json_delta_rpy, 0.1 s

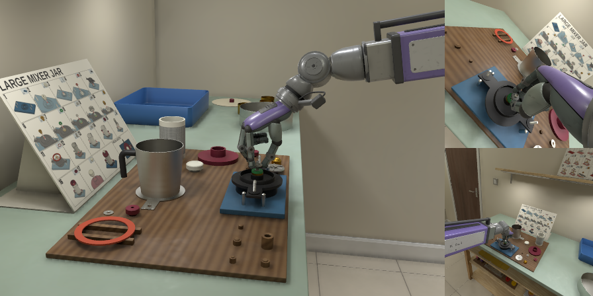R 656 2 90, 2 2 -100, 97 26 3, 13, tips 15 33 122, 24 63 123, 6 60 122, -8 30 74, -17 32 66. Base. Camera 600 928 406, 14 -94 -30, -99 -15 2

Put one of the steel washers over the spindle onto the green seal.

{"arm": {"position": {"x": 0.2, "y": 0.7, "z": -1.6}, "grip": 0.00}}
